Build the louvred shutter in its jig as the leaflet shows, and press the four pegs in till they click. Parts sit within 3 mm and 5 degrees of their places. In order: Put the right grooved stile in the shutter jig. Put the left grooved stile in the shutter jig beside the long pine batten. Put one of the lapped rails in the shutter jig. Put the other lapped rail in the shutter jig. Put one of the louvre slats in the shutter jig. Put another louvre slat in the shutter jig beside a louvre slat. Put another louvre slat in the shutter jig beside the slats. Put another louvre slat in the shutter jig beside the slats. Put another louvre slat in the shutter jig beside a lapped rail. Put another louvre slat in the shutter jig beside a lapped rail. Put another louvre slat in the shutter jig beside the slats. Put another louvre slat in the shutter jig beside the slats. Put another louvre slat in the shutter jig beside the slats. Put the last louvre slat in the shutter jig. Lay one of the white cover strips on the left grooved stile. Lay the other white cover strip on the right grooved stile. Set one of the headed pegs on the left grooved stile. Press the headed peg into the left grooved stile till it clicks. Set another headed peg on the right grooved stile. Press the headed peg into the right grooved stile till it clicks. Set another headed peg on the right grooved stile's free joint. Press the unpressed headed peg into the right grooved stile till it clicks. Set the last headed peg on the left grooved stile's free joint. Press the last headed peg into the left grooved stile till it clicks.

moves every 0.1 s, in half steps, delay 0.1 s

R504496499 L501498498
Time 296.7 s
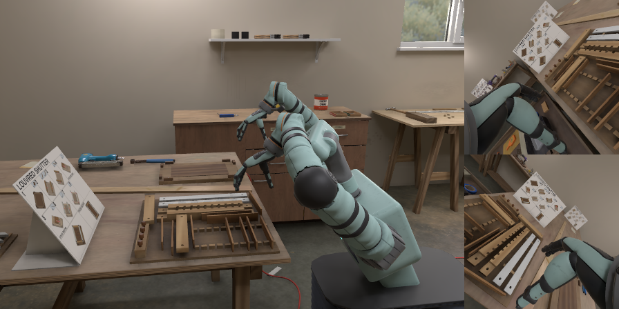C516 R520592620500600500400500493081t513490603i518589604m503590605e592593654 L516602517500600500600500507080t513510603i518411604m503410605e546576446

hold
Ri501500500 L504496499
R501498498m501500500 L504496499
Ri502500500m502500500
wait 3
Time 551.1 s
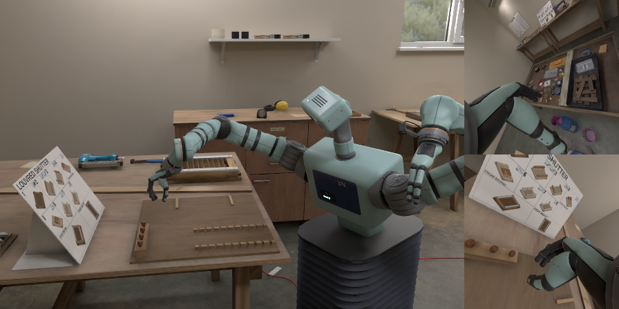C516 R438629559500600500410500543025t513520604i520557606m505558605e490580619 L607586463500600500556500583080t513510603i518411604m503410605e688570498

R483498380499446502500t500501500i500500499m500499500
R482502384499448502500
R481510393497454503500i500502500
R482532420497468503500m500501500
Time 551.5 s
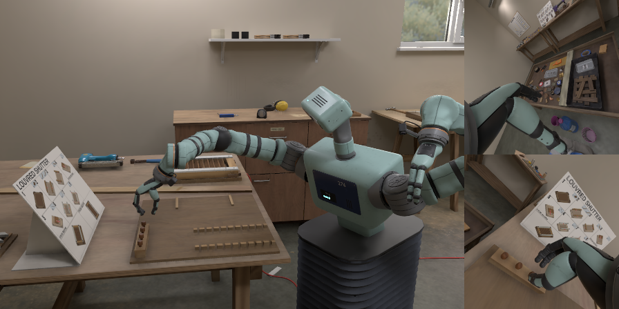C516 R433630530501600501400501500021t513522604i520556605m505556605e489587600 L608586463500600500556500583080t513510603i518411604m503410605e688570498

R484550450499480502500
R487546475
R492532492
R498516501
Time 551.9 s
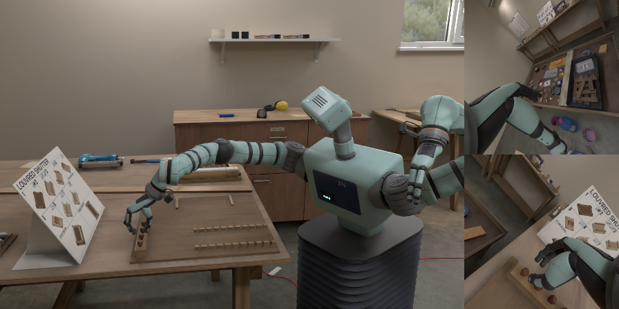C516 R430639519501600501401501487022t513522604i520557605m505557605e491595588 L607586463500600500556500583080t513510603i518411604m503410605e688571498

hold
R501498502498500501500
hold
hold
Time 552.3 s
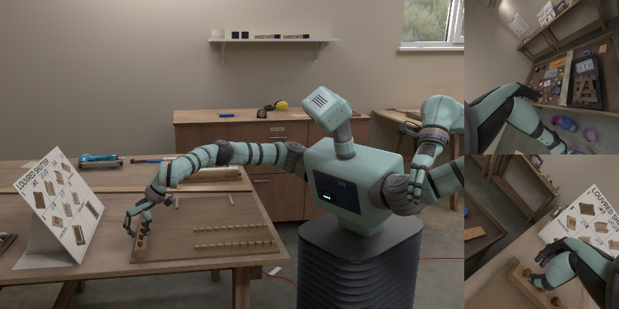C516 R430641519500600500401500487022t513522604i520557605m505557605e490597588 L608586463500600500556500583080t513510603i518411604m503410605e688571498

R503512503
R503526503
R501530502
R501526502e502510493
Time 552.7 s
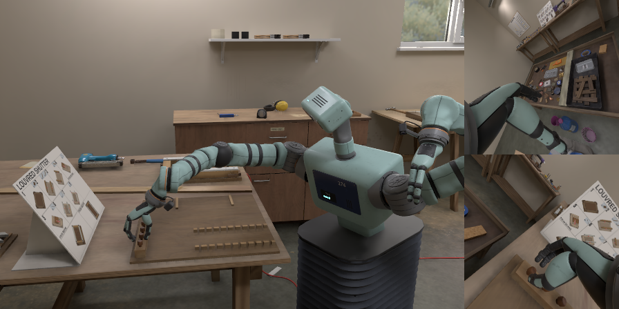C516 R430644519500600500401500487022t513522604i520557605m505557605e490598588 L608586463500600501556500583080t513510603i518411604m503410605e688571498

R503514503
hold
hold
hold
Rt500503500i500498500m500498500
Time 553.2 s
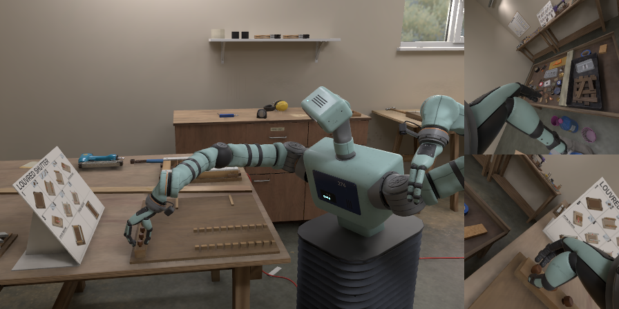C516 R430648519500600500401500487022t513522604i520557605m505557605e490599588 L608586463500600500556500583080t513510603i518411604m503410605e688571498

Rt500505500i500496500m500496500
Rm500496500
Rt500504500i500496500m500496500
Rt500504500i500496500m500496500
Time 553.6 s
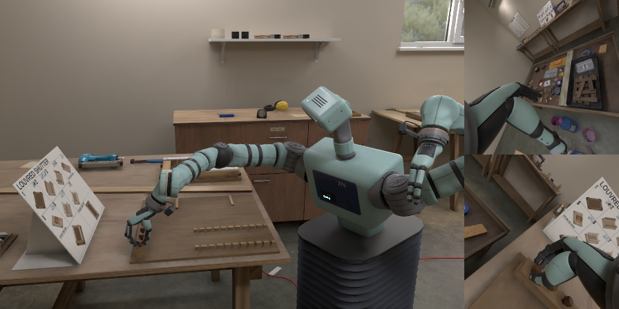C516 R430648519500600500401500487015t513526604i520553605m505553605e490599588 L608586463500600501556500583080t513510603i518411604m503410605e688571498

Rt500504500i500496500m500496500
Rt500499500i500496500m501500500
Rt500504499i500499500m500499500
Rt501512496i499497499m500495498
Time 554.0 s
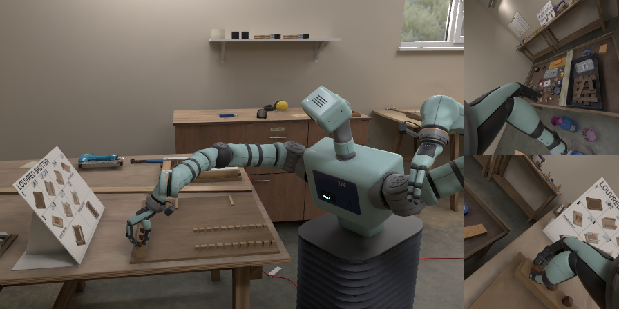C516 R430648519500600500401500487011t513526605i520550605m506551605e490599588 L608586463500600500556500583080t513510603i518411604m503410605e688571498

Rt501515495i499496498m499494497
R501494504i499495498
R501482504i499494498m500493497
R503466503
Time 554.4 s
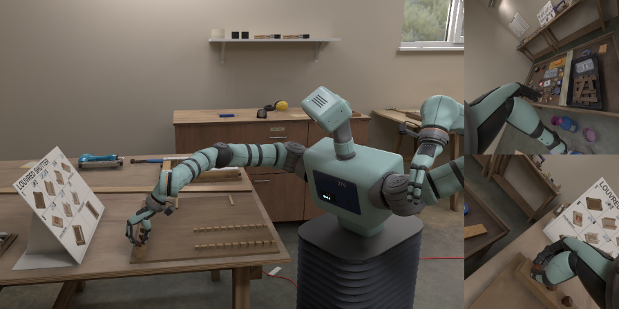C516 R430648519500600500401500487008t513529604i520550605m505551605e490599588 L608586463500600501556500583080t513510603i518411604m503410605e688571498

R503450503
R504440507
R510430528500504500500
R514428556500512500500
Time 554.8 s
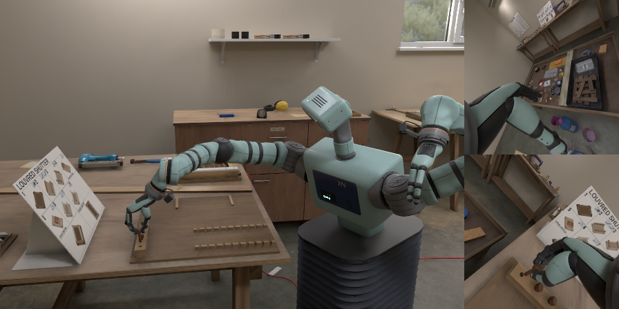C516 R430638520500600500401500487008t513529604i520550605m506551605e491595589 L608586463500600501556500583080t513510603i518411604m503410605e688571498

R507452593500522500500t501514495i498493498m499492497
R499482623499532498500t501516494i498492497m499491496
R494496635501536498500t502518494i498491497m499490496e495476595
R494500637501538498500t502518493e499480592
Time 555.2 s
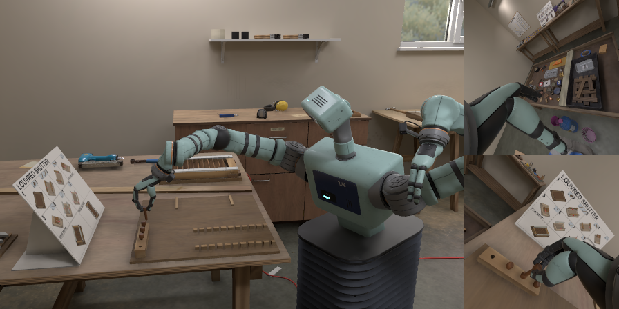C516 R431628542499600499400499506008t513529604i520549605m505550605e488587606 L608586463500600501556500583080t513510603i518411604m503410605e688571498

R494498637502538499500e506490588
R494498637501538498500e510492582
R494498637501538498500
R494498637501538498500
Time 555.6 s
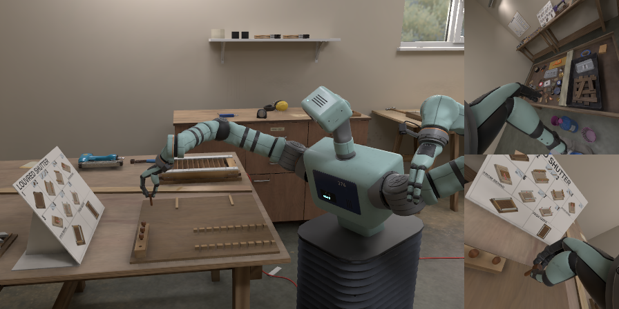C516 R429629571500600499406500534008t513530604i520550605m505550605e489584627 L607586463500600501556500583080t513510603i518411604m503410605e688571498

R494498637502536499500
R495498638502538499500
R496498636501538498500
R496498636502538499500
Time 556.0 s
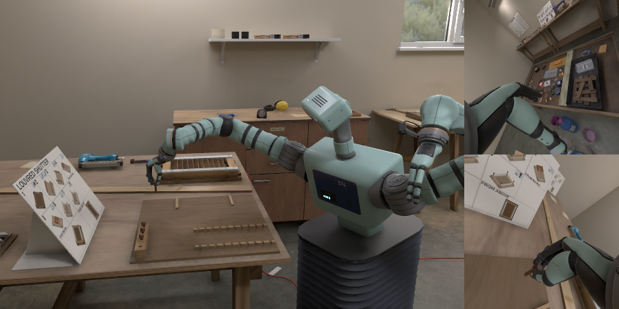C516 R428628601500600499419500558008t513530604i520550605m505550605e494584645 L607586463500600501556500583080t513510603i518411604m503410605e688570498

R494500637502538499500
R494498637502536499500
R496498634502536499500
R496498634500538500500
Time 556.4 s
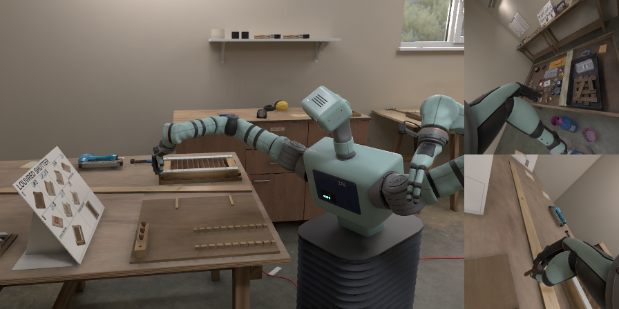C516 R426629631500600500438500578008t513530604i520550605m505550605e501586657 L607586463500600500556500583080t513510603i518411604m503410605e688570498

R496498634500538500500
R496496634502536499500
R496496634502536501500t501517493
R497498632502536501500
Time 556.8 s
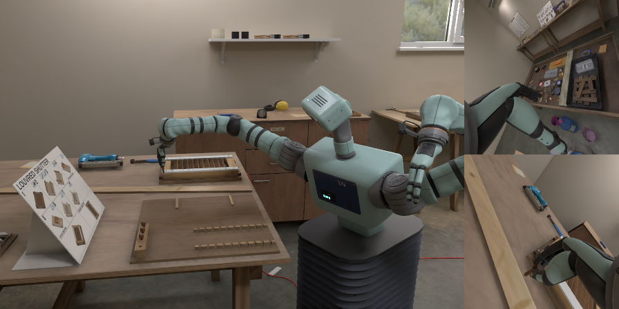C516 R425629660501600499462501593008t513530604i520550605m505550605e505588664 L607586463500600500556500583080t513510603i518411604m503410605e688570498

R496502621502534501500
R495508603502528501500
R495518566502518501500
R497524528502508501500
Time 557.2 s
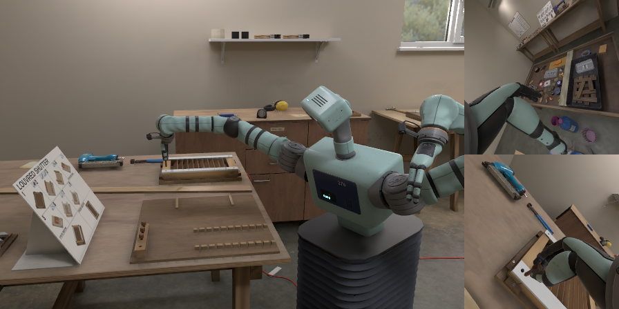C516 R424631685501600499485501599008t513530604i520550605m505550605e503589662 L607586463500600500556500583080t513510603i518411604m503410605e688570498

R498514509
R501502502
hold
hold
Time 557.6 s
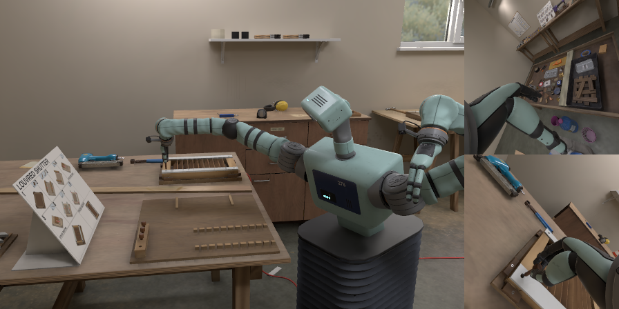C516 R423634687500600500487500599008t513530604i520550605m505550605e502591661 L607586463500600500556500583080t513510603i518411604m503410605e688570498

hold
hold
R503496497t500516494
R505494495
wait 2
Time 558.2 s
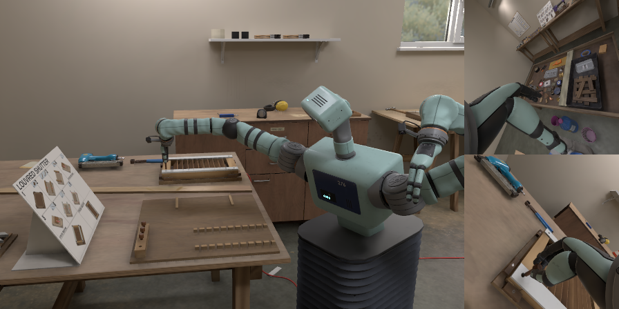C516 R423634686500600500487500599008t513530604i520550605m505550605e502591661 L607586463500600500556500583080t513510603i518411604m503410605e688570498

hold
R502500499507500502500
R503502497513500503500
R503504495511500503500
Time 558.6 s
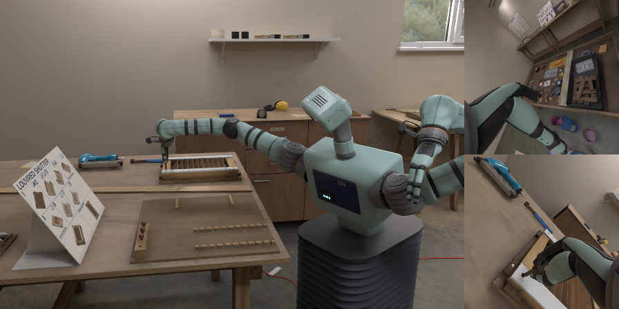C516 R423635686499600504487496599008t513530604i520549605m505550605e502591662 L607586463500600500556500583080t513510603i518411604m503410605e688570498

R501504496
R501504498
R502506499500500500500
R502506501
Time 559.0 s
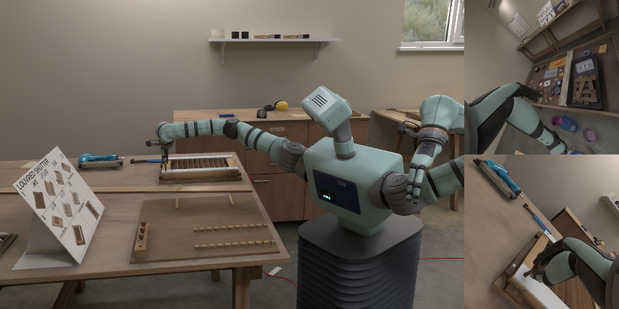C516 R423636686498600507487493599008t513530604i520549605m505550605e503591662 L607586463500600500556500583080t513510603i518411604m503410605e688570498

R504506501
R504510499
R502516499
R502516499
